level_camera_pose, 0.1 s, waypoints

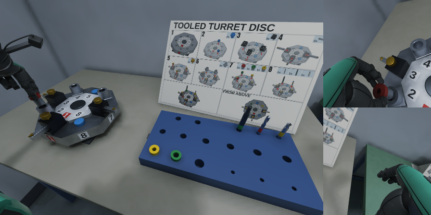R 473 81 86, -1 100 0, 67 0 74, 96, tips 15 -12 123, 21 106 124, 4 106 125, -13 107 122, -28 104 102. L -460 251 396, -1 100 -1, 67 0 -74, 23, tips 15 -26 124, 25 -63 125, 6 -65 126, -10 -42 56, -22 -42 51. Base. Head 17 32. Camera 387, -3 64 76, 100 4 0
R618520272499600500567500574096t500500500i500500500m500500500r500500500l500500500 L385563349499600499567500426023t500500500i500500500m500500500r500500500l500500500 B500500500 E500500

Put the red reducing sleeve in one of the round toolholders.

R618520271499600500567500574096 L385564349499600499567500426009t502479494i498510497m500511496l501501500 E496500
